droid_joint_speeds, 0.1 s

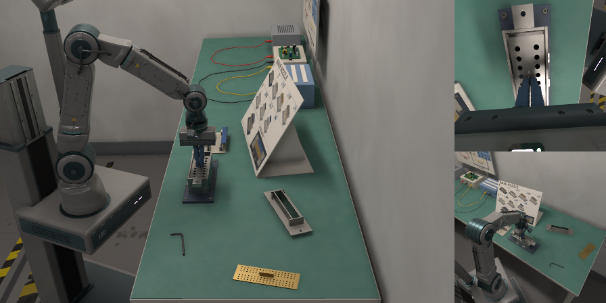R joints -34 8 -4 121 -1 52 98, 394 196 70, 1 -2 -100, -92 -39 0, 3. Torso joints 362. Base. Camera 1124 -1031 909, -40 78 -49, 90 43 -5

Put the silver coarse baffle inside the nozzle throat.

[-0.05, 0.01, 0.01, 0.04, -0.10, -0.06, 0.11, 1.00, 0.000, 0.000, 0.000, 0.00]
